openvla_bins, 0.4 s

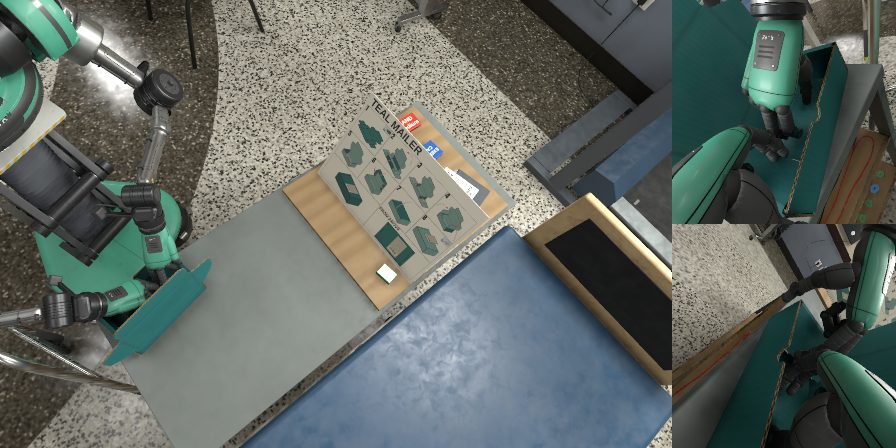R -476 203 1075, 13 53 84, 69 -65 30, 42, tips 15 21 124, 24 77 125, 6 79 125, -10 40 66, -21 39 60. L -434 97 1093, -6 30 95, -15 -94 29, 76, tips 15 -2 124, 24 -92 126, 7 -94 126, -10 -41 66, -22 -39 59. Base. Camera 1141, 12 -37 -92

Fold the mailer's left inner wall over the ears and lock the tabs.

128 128 128 128 128 128 165 128 124 127 127 130 128 128 127 128 128 128 128 128 128 128 155 122 132 157 168 224 197 128 128 128 128 128 128 128 129 128 128 128 128 128 128 128 128 128 128
